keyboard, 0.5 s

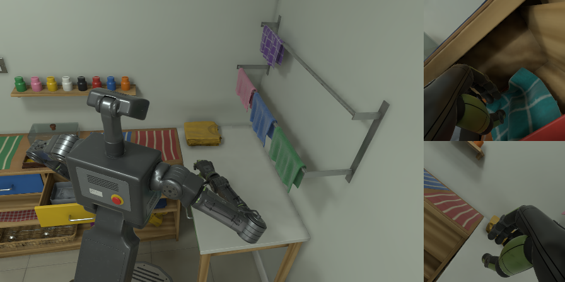R 31 1072 1145, -24 81 54, -33 -59 74, 23, tips 15 28 125, 21 66 125, 4 66 125, -13 66 122, -28 69 110. L -517 1337 1277, -5 94 35, 13 35 -93, 18, tips 15 -32 124, 21 -64 125, 4 -66 125, -13 -62 122, -28 -64 110. Base. Camera 1383, 6 60 79, 100 -10 0

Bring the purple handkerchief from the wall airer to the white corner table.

L> d2 r8 s9 x6 thumb 0 4 3 index 0 1 2 middle 0 3 1 ring 0 0 -1 little 0 -1 0
